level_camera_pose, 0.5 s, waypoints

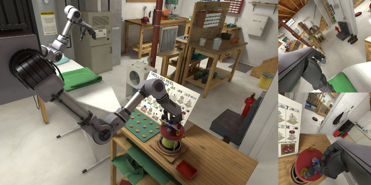R 209 596 743, 0 100 1, 99 0 -15, 18, tips 14 30 124, 22 63 124, 5 64 125, -11 41 60, -27 38 54. L -368 389 1426, 0 100 0, -73 0 -68, 96, tips 15 12 123, 26 -105 124, 5 -106 125, -16 -106 122, -40 -102 103. Base. Camera 805, 4 51 86, 100 -7 0
R552649436500600501599500485018t500500500i500500500m500500500r500500500l500500500 L408597607500600500427500432096t500500500i500500500m500500500r500500500l500500500 B500500500

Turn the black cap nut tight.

R552649436500600499600500490021t501500500i500501501m500501500 L408597606500600500427500432096
